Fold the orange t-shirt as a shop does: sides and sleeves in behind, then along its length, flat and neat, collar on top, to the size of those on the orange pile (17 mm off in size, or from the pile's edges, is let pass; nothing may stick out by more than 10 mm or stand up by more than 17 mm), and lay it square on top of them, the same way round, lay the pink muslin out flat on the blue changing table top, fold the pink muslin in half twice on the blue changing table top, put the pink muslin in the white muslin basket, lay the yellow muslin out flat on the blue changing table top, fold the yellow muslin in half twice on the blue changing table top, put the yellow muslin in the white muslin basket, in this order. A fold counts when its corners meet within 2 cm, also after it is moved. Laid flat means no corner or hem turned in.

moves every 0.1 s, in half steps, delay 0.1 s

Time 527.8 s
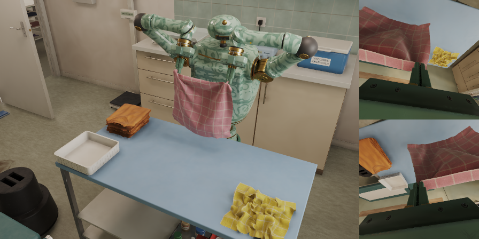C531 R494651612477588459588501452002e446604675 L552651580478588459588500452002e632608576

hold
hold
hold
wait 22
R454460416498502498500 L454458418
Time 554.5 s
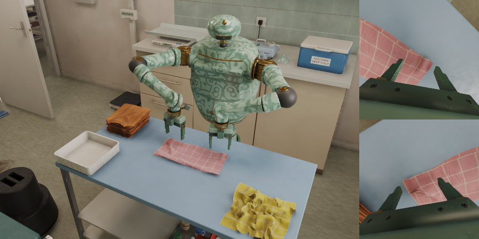C531 R489735598500600501577501436092e439652643 L546735569500600500599500489081e612655554

R500490502500536500500 L494490486500464500500
R500492500500536500495 L494492484500464500496
R502494502500536502500 L492492484500466500500
R502494502500536502496 L492492484500464500500
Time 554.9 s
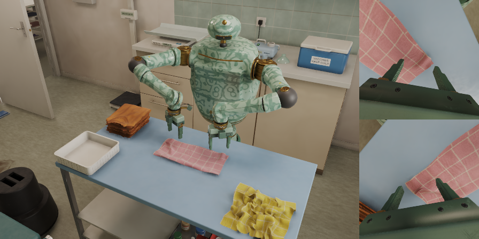C531 R489733598499600501555501416083e439652644 L544733566500600500598500519077e612656554

R502494502500536500500 L490494484500464500500
R500494502500536500495 L490496482498466500496
R500496502500536500500 L490496484498466500500
R502496502500536500496 L490496484500464500500
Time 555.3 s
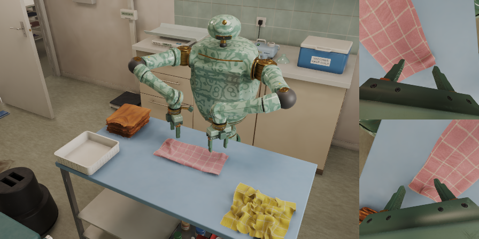C531 R489732599499600501533501406074e438653644 L543732562500600500591500541073e611656554

R502496502500536500500 L488496486500464500500
R502498502500536500496 L488496486500466500495
R502498502500536500500 L488496486500466500500
R502498502498536500497 L488498486500464500496
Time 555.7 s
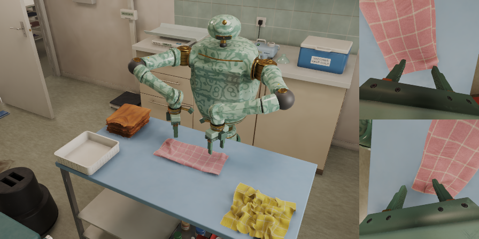C531 R489732599499600501507501400066e438654644 L540732559500600500577500564068e610657554

R504496502498536500500 L486498486500464498500
R504498502498534500497 L486498488500466498497
R504498500498536500500 L484496486500464500500
R506498500500536500497 L484496484500464500497
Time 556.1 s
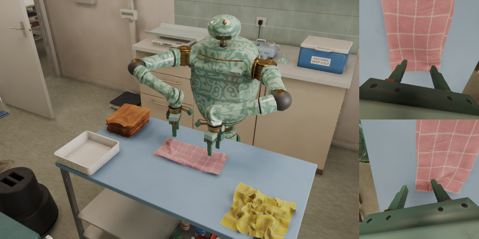C531 R490731599499600499477499403060e438656645 L537731556501600501554499584061e606659554

R506498498500536500500 L484496484500466498500
R506498498498536500497 L482498484500464498497
R508496498498536500500 L482498484500464500500
R508496498498536500496 L484498484500466500497
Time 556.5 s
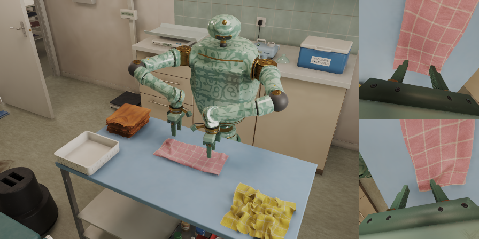C531 R491731598499600499451499413054e438658645 L533731552502600502530498595055e602660554

R510498498500536500500 L484498484500466500500
R510500498500536500497 L482498484500464498496
R510498498498534500500 L482498486500464498500
R510498498498536500497 L482498486500464500497
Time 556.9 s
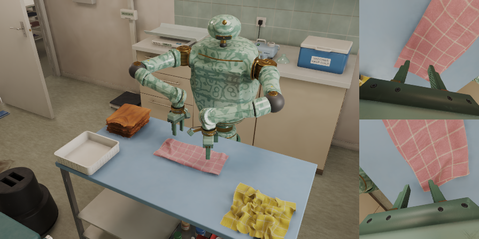C531 R493731598499600499432498426047e439659644 L530731549503600502508497600048e599661554

R512498498498536500500 L484498486500466500500
R512500496498536500497 L484498486500466498497
R512500496500536500500 L484498486500464498500
R512500496500536500500 L484498488500464500500
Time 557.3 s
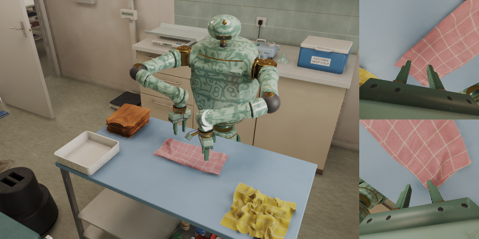C531 R496731597498600498415497447041e440662642 L526730546503600503482497598042e595662555

R514498494498536500500 L486500490500466500500
R516498494498536500500 L484500492500466498500
R518500494498536500500 L480500496500464498500
R520502492498536500500 L476502502500464498500
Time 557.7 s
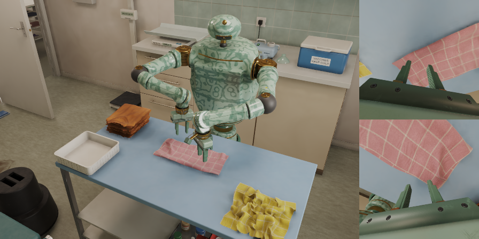C531 R499730596498600497404497472041e442664640 L523731543503600504457497590042e591663556

R526504488498536498500 L472504506500464496500
R530506484496536498500 L468504510500464496500
R532508484496536500500 L466506512500466498500
R534508484498536500500 L464508516500466498500
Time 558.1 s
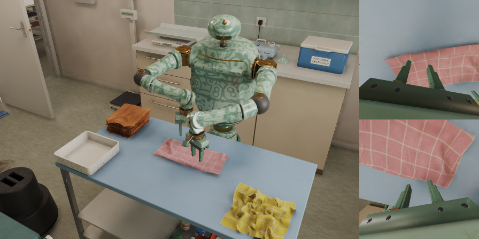C531 R504732593498600496400498499041e445667637 L516732545504600505434498575042e585665558

R534510482498534500500 L464510516500466498500
R532512482498534498500 L464512518500464498500
R532514484496536498500 L464514518500464498500
R532520484496534500500 L468520516500466498500
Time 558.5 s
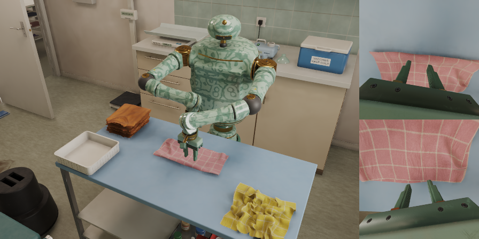C531 R511734589497600495403499525041e452671632 L508734548504600507417499555042e577668561

R530536486498526500500 L472536516500476498500
R526550488500516500500 L476548514500484498500
R514536492498508500500 L484536508
R504512498
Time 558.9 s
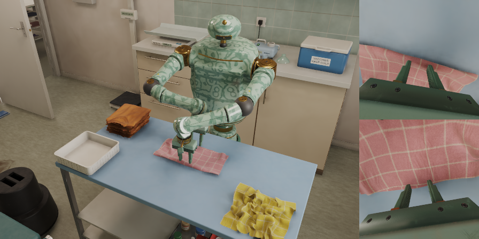C531 R517742586496600495409498541041e458678629 L503742551504600508409501541042e569673566

L500500502500500502497
L502498502500500502508
L502498500500500500500
L500498500
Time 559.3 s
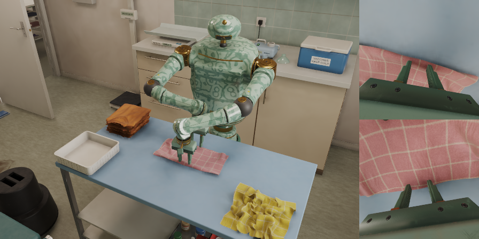C531 R517743586496600494409499541041e459679629 L502743551504600508409500541040e569674566

hold
hold
hold
R504504502502500498500 L500504500
R506508504 L500508500498500502500
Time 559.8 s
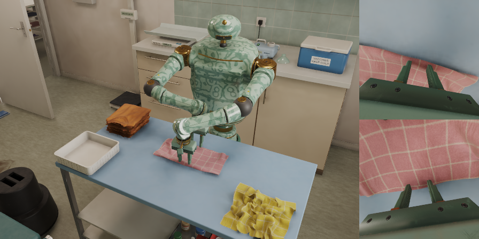C531 R517743586496600494409499541041e459679629 L502743551504600508409500541040e568674566

R504510504500500498500 L500510500
R502508502 L502508500
L500504502
hold
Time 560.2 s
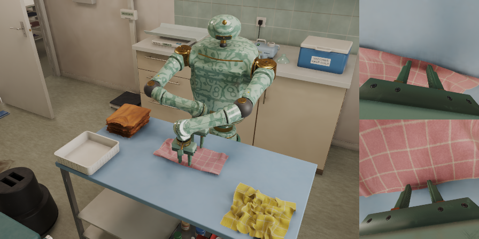C531 R518745586498600495409500541041e459681629 L502745551503600507409500541040e569675567

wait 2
R500500500
R500502500 L500502500
R500504502 L500504500
R500506502 L500506502
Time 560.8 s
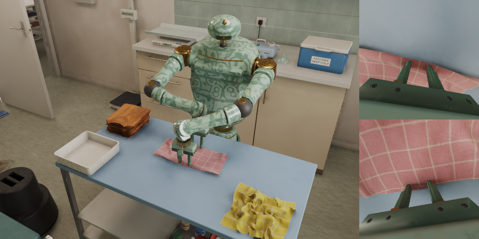C531 R518745586498600495409500541041e459681629 L502746551503600507409500541040e568675567

R500506500 L502506502
R500506500 L502506502
L502508502
R500506500
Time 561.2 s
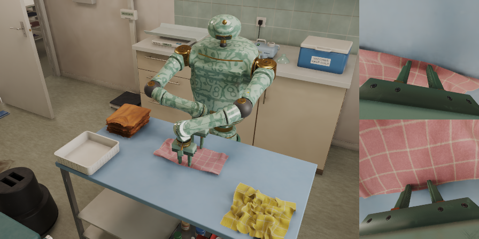C531 R518746586497600495409500542041e459681629 L502746551503600506409500541040e568676567

hold
hold
L502506502
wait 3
R500504500500500500500 L502506502502500498500
hold
hold
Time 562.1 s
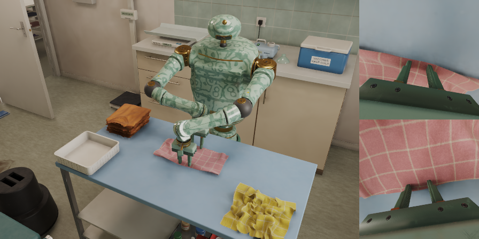C531 R518746586497600495409500542041e459681629 L502746551503600506409501541040e568676567

R500506500
hold
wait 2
R500506500500500500494 L502506502500500498495
R500504500
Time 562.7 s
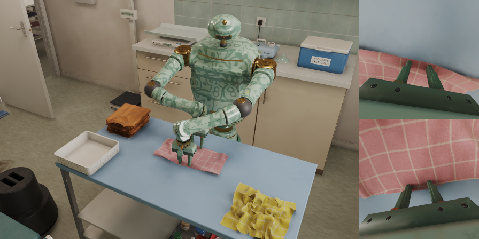C531 R518746586497600495409500542041e459681629 L502746551504600506409501541039e568676567

hold
R500506500500500500497
hold
L502508500
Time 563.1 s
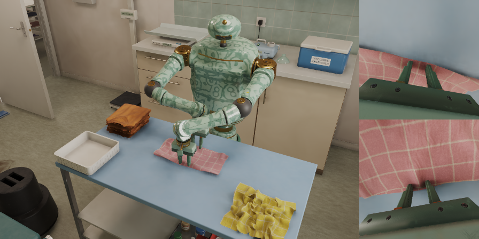C531 R518746586497600495409499542033e459681629 L502746551504600506409501541035e568675567

R500506500500500500497 L502508500502500500495
R500506500500500500497 L502506500
L502506500500500498500
hold
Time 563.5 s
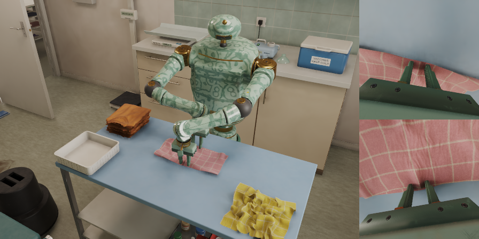C531 R518746586497600495409499542030e459681629 L502746551504600507409501541030e568676567

R500506502500500500494 L502508502500500500494
hold
L502506500
hold
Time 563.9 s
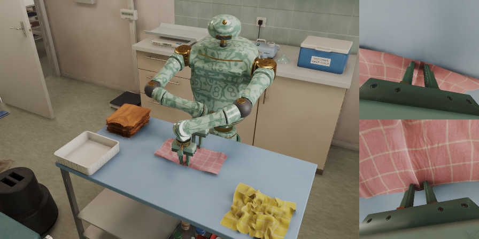C531 R518746586497600495409499542025e459681629 L502746551503600506409501541024e568676567

hold
L502508500
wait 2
R500506500502500500494 L502508500502500498495
hold
L502506500
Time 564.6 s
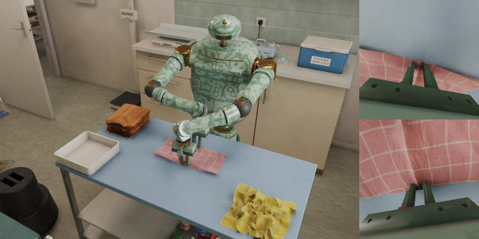C531 R518746586497600495409499542019e459681629 L502746551504600507409501541020e567676567

L502506500500500500500
R500506502500500500495 L502506500500500500494
hold
hold
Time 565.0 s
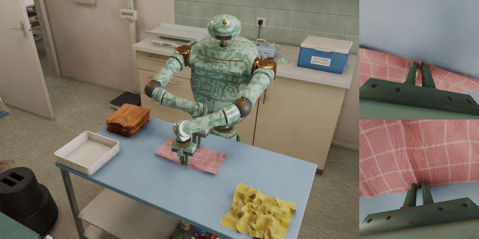C531 R518746586497600495409499542015e460681629 L502746551504600507409501541015e568675567

L502508502
R500506500500498500495 L502508502500500500496
L502506500
L500506502502500500497
hold
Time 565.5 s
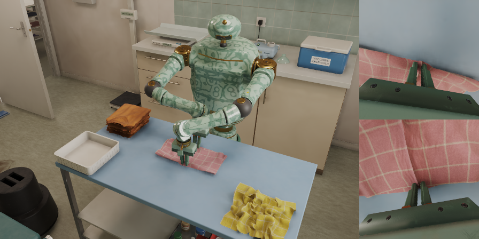C531 R518746586497600495409499541010e459681629 L502746551504600506409501541009e568675567

R500506502500500500497 L500508502
hold
R500506500500500500504 L500506502
hold
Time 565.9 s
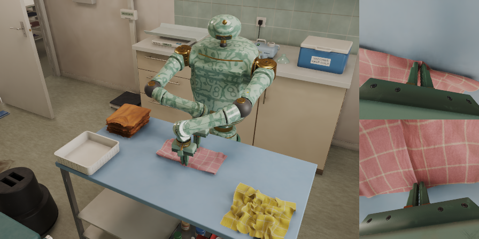C531 R518746586497600495409499541004e459681629 L502746551504600507409501541009e568675567

R500506502500500500497 L500506502500500500497
L500508502500500500504
L500508500500500500504
L500506500
R500508502502500498497
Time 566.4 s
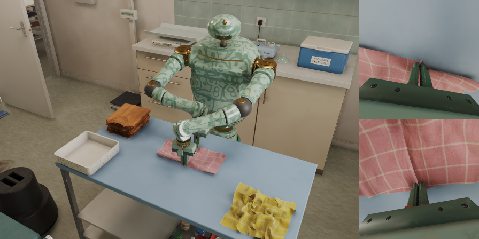C531 R518746586497600494409499541002e459681629 L502746551504600506409501541005e568675567

hold
R500506502
R500506502500500500504
hold
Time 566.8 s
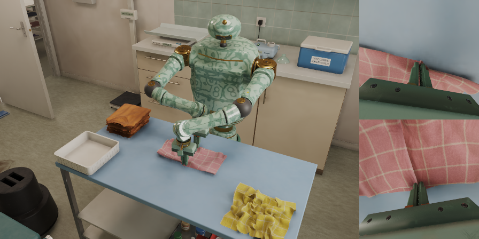C531 R518746586497600495409500541002e459681629 L502746551504600506409501541005e568675567

hold
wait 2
R500500500500500500500
R500498502498500500520
R500498502492500504500
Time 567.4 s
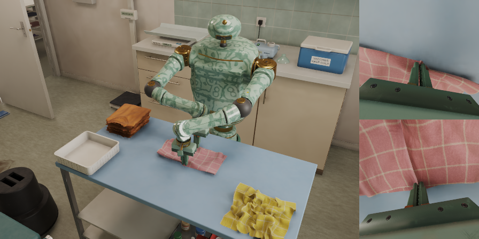C531 R518746586497600494409500541016e459681629 L502746551504600506409501541005e568675567

R500498500486500506520
R500496498484500508500 L500508500500502500504
R498496500484500508500e498486496 L502508500500502500504
R500498500484500506500 L502508500500500500500
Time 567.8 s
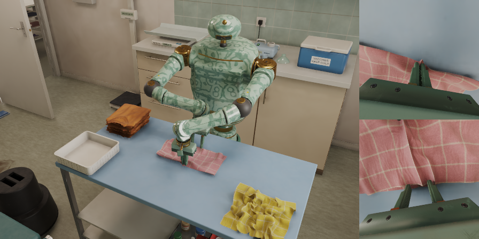C531 R518745586493599485409500541042e459681629 L502746551504600506409501542002e568675567

R500498500486500506500e500484494 L502508498500500500504
R500500500
hold
hold
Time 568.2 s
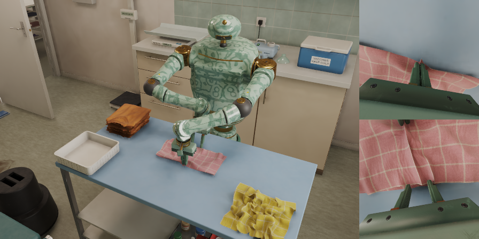C531 R518745586489597477409500541042e458678628 L502746551504600506409501542002e568675567

hold
hold
R500498498500506500500e502492496
R498496496498512500500e504486494
R496496494
